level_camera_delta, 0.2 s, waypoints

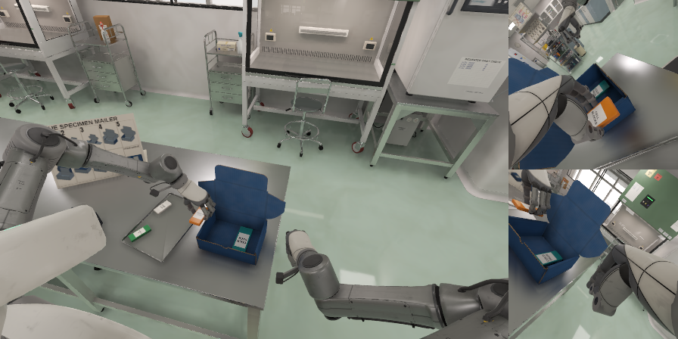R 134 729 422, -2 97 26, -9 -26 96, 0, tips 23 48 87, 19 51 134, 7 47 81, -11 44 72. L -191 766 600, 5 100 5, -93 3 35, 41, tips 14 -20 134, 25 -77 135, 7 -78 136, -11 -75 131. Base. Camera 894, 2 66 75, 100 -3 0

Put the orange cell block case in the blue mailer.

R500500500500500500500t500500501i500500500m500500499r500500500 L550500488501496499485t501482496i498510498m500505498r500501500 B500500500
